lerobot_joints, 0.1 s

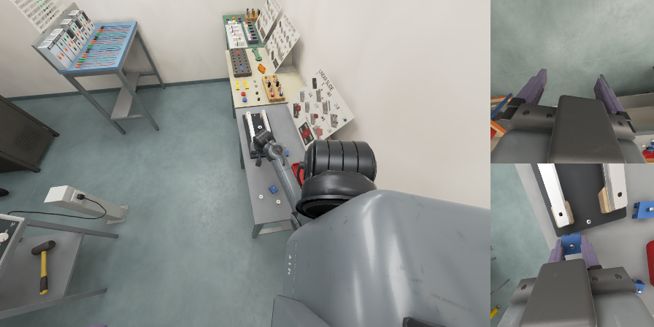R joints -12 -9 59 120 -21 -89 39, 212 -560 927, 8 -29 -95, -97 -25 0, 33. L joints 29 -2 14 76 -32 -106 20, 580 275 969, 0 0 -100, 0 -100 0, 94. Torso joints 557. Base. Head -77 60. Camera 175 -65 1673, 11 -49 -87, -98 -22 0
{"right_j1.pos": -12.1, "right_j2.pos": -9.4, "right_j3.pos": 58.6, "right_j4.pos": 119.6, "right_j5.pos": -21.4, "right_j6.pos": -88.5, "right_j7.pos": 38.9, "right_grip.pos": 35, "left_j1.pos": 29.3, "left_j2.pos": -2.0, "left_j3.pos": 13.5, "left_j4.pos": 75.6, "left_j5.pos": -31.6, "left_j6.pos": -106.0, "left_j7.pos": 19.7, "left_grip.pos": 100, "t1.pos": 556.7, "forward.pos": 0.0, "left.pos": 0.0, "turn_left.pos": 0.0, "pan.pos": -77.4, "tilt.pos": 60.2}

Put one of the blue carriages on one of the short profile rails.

{"right_j1.pos": -9.2, "right_j2.pos": -9.3, "right_j3.pos": 61.3, "right_j4.pos": 118.1, "right_j5.pos": -23.9, "right_j6.pos": -88.4, "right_j7.pos": 32.8, "right_grip.pos": 0, "left_j1.pos": 29.2, "left_j2.pos": -2.1, "left_j3.pos": 13.6, "left_j4.pos": 75.6, "left_j5.pos": -31.6, "left_j6.pos": -106.1, "left_j7.pos": 19.7, "left_grip.pos": 100, "t1.pos": 556.7, "forward.pos": -0.1, "left.pos": 0.0, "turn_left.pos": 0.0, "pan.pos": -77.3, "tilt.pos": 60.2}
